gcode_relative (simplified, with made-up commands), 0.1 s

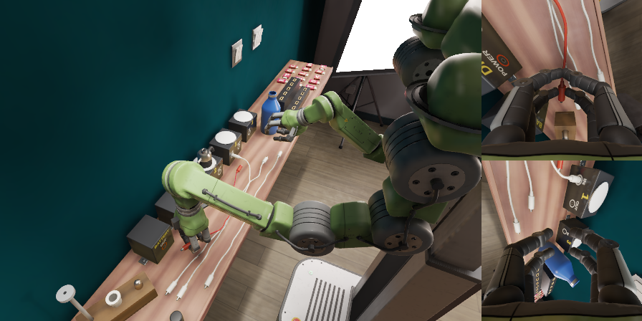R 444 -192 149, 67 -20 -71, 74 22 64, 25, tips 18 -21 147, 18 20 147, -18 21 147, -18 -21 147. L 499 288 70, 1 -1 -100, -89 46 -1, 0, tips 19 5 143, 18 -4 143, -18 -11 145, -18 12 145. Base. Camera 214 621 766, 30 -67 -68, -91 -42 2

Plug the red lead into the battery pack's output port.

T1 G91 G1 X0.0 Y0.0 Z0.0 A0.0 B0.0 C0.0 S25.0
T2 G91 G1 X-4.6 Y3.3 Z0.3 A0.0 B0.0 C-6.2 S0.0
